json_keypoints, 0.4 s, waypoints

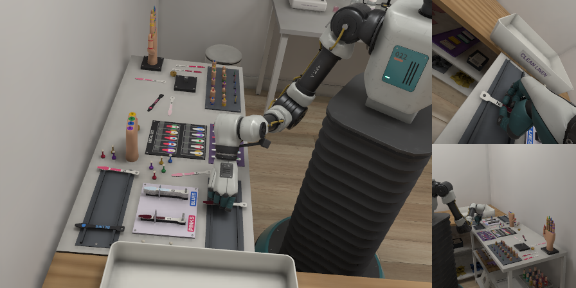R 467 -244 7, 0 0 -100, 82 58 0, 0, tips 17 36 106, 19 55 108, 6 43 68, -10 41 60, -21 40 55. Base. Camera 1171 121 854, -67 -40 -63, -59 80 11
{"arm": {"points": [467.1, -244.3, 127.0, 459.0, -250.1, 7.0, 475.3, -238.6, 7.0], "thumb": [17.4, 35.5, 106.4], "index": [18.6, 55.4, 108.1], "middle": [6.3, 43.5, 68.0], "ring": [-9.5, 40.7, 60.5], "little": [-21.5, 40.1, 54.6]}, "base": [0.0, 0.0, 0.000]}

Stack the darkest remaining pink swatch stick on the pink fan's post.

{"arm": {"points": [486.3, -256.0, 165.9, 478.0, -261.7, 45.9, 494.4, -250.2, 45.9], "thumb": [17.6, 38.4, 105.2], "index": [18.8, 53.6, 106.7], "middle": [6.2, 43.4, 68.2], "ring": [-9.6, 40.9, 60.2], "little": [-21.4, 40.1, 54.3]}}
